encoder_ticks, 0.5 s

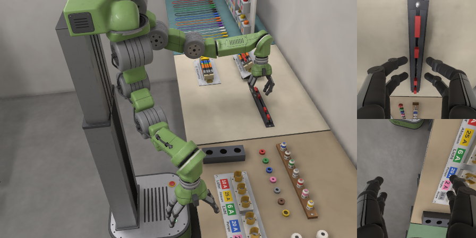R joints 69 -20 72 63 115 154 33, 220 -561 142, 0 0 -100, 98 22 0, 126, tips 18 -74 147, 18 74 147, -18 74 147, -18 -74 147. L joints -3 28 29 39 153 116 -34, 627 118 66, 0 -20 -98, 100 1 0, 35, tips 19 26 147, 18 -25 147, -18 -25 146, -18 25 146. Torso joints 764. Base. Camera 190 -1174 1057, 2 76 -65, 99 -8 -7
2836,1820,2870,2764,3352,3805,2420,126,18,-74,147,18,74,147,-18,74,147,-18,-74,147,2012,2361,2379,2494,3783,3372,1660,35,19,26,147,18,-25,147,-18,-25,146,-18,25,146,764,0,0,2048

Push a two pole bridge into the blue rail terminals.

2836,1821,2869,2764,3352,3805,2421,126,18,-74,147,18,74,147,-18,74,147,-18,-74,147,2015,2372,2344,2485,3807,3326,1669,19,19,17,147,18,-17,147,-18,-19,146,-18,17,146,764,0,0,2048
